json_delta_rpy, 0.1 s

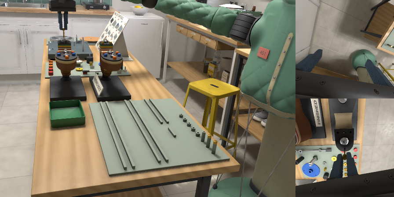R 868 -597 1069, 0 0 -100, 100 3 0, 10. L 564 562 1157, 0 0 -100, 0 -100 0, 110. Base. Camera 1142 788 1306, -44 -81 -39, -89 45 7

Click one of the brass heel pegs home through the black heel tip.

{"right": {"position": {"x": 0.0, "y": 0.1, "z": -3.1}, "rotation": {"roll": -0.5, "pitch": -0.1, "yaw": 0.0}, "grip": 0.00}}
